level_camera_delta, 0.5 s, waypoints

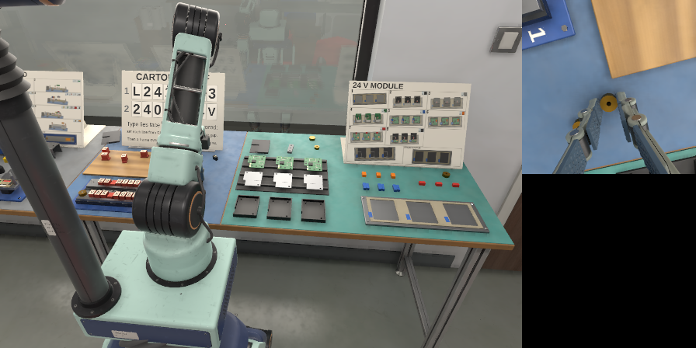R -227 728 979, 0 100 1, 11 -1 99, 24. Base. Camera 746, -1 59 81, 100 2 0

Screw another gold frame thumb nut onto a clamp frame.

R486392499500498500491 B500500500
